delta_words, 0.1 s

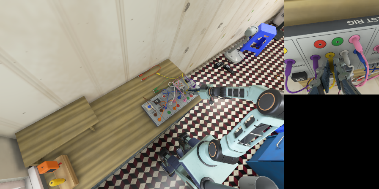R 404 872 499, -46 78 43, -69 0 -73, 11. Base. Camera 952, 4 88 47, 100 -4 0

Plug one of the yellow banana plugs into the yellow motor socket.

R down 6 tipaway 0 close 11 B500500500
